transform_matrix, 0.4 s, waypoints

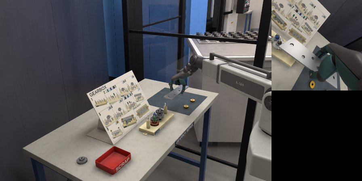R 652 -320 154, 0 1 -100, 100 2 0, 51, tips 16 15 122, 24 81 123, 7 81 122, -8 28 64, -17 31 56. Base. Camera 22 999 778, 53 -75 -39, -82 -57 -3
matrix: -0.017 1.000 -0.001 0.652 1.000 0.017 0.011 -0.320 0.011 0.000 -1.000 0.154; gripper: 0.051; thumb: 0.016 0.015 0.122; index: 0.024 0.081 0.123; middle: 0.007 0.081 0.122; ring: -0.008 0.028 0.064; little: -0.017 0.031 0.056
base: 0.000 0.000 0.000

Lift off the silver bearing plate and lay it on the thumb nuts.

matrix: -0.025 1.000 0.004 0.629 1.000 0.025 0.000 -0.440 0.000 0.004 -1.000 0.138; gripper: 0.036; thumb: 0.017 0.037 0.117; index: 0.023 0.071 0.122; middle: 0.006 0.069 0.120; ring: -0.009 0.028 0.063; little: -0.017 0.031 0.057
